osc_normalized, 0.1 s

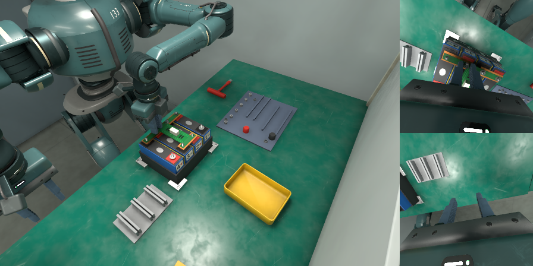R 400 -372 992, 0 0 -100, 8 -100 0, 46. L 354 -42 926, -2 0 -100, -29 96 0, 16. Base. Camera 791 -312 1425, -47 49 -73, 76 65 -4

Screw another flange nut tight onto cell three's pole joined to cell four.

[0.000, 0.000, 0.000, 0.000, 0.000, 0.000, 0.17, 0.000, 0.000, 0.000, -0.001, -0.001, 0.184, 0.71, 0.000, 0.000, 0.000]
